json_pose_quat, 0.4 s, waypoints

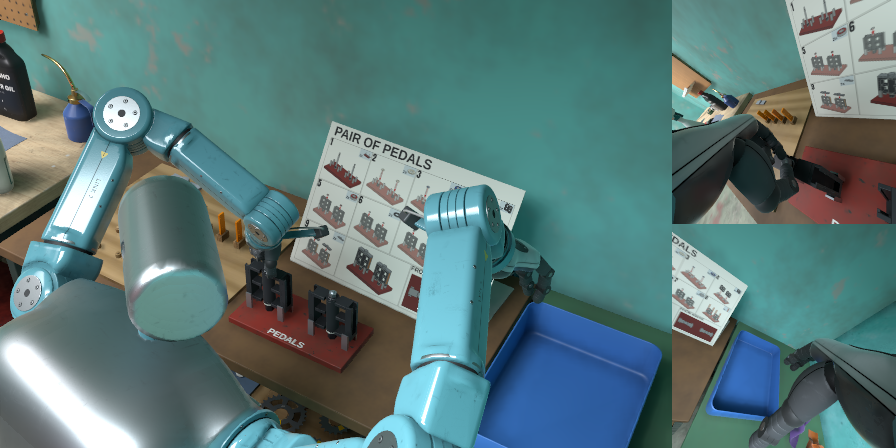R 421 -340 361, 0 0 -100, 97 -26 0, 96, tips 15 -12 123, 21 106 124, 4 106 125. L 470 150 115, 0 0 -100, -46 -89 0, 1, tips 17 -34 106, 19 -58 108, 6 -44 70. Base. Camera -293 -671 1067, 61 52 -60, 66 -75 1
{"right": {"position": [0.421, -0.340, 0.361], "rotation": [0.001, -0.793, -0.609, -0.001], "gripper": 0.096, "thumb": [0.015, -0.012, 0.123], "index": [0.021, 0.106, 0.124], "middle": [0.004, 0.106, 0.125]}, "left": {"position": [0.470, 0.150, 0.115], "rotation": [0.000, 0.971, -0.237, 0.002], "gripper": 0.001, "thumb": [0.017, -0.034, 0.106], "index": [0.019, -0.058, 0.108], "middle": [0.006, -0.044, 0.070]}, "base": [0.000, 0.000, 0.000]}

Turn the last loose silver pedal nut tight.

{"right": {"position": [0.422, -0.340, 0.361]}, "left": {"position": [0.473, 0.151, 0.115], "rotation": [0.000, 0.797, -0.604, 0.000], "gripper": 0.000, "thumb": [0.020, -0.054, 0.095], "index": [0.022, -0.039, 0.095], "middle": [0.006, -0.044, 0.066]}}
